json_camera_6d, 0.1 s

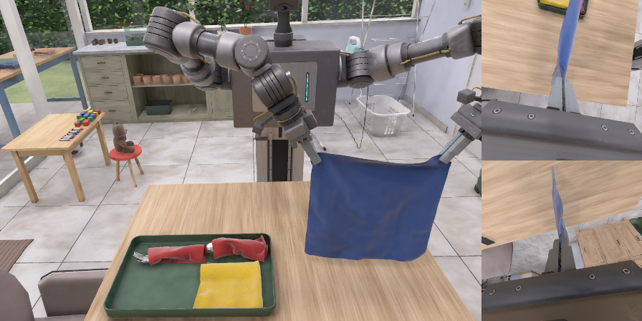R 180 -7 829, 54 75 39, 6 -49 87, 2. L 483 -9 808, -46 76 46, 6 -49 87, 2. Base. Camera 756, -4 -88 -48
{"right": {"position": [0.180, -0.007, 0.829], "rotation": [-0.841, 0.444, 0.309, 0.058, -0.494, 0.868], "gripper": 0.002}, "left": {"position": [0.483, -0.009, 0.808], "rotation": [-0.884, -0.430, -0.184, 0.060, -0.494, 0.867], "gripper": 0.002}, "base": [0.000, 0.000, 0.000]}

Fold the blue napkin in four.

{"right": {"position": [0.181, 0.006, 0.844], "rotation": [-0.840, 0.440, 0.318, 0.057, -0.511, 0.858], "gripper": 0.003}, "left": {"position": [0.486, 0.004, 0.823], "rotation": [-0.886, -0.423, -0.191, 0.059, -0.511, 0.858], "gripper": 0.003}, "base": [0.000, 0.000, 0.000]}
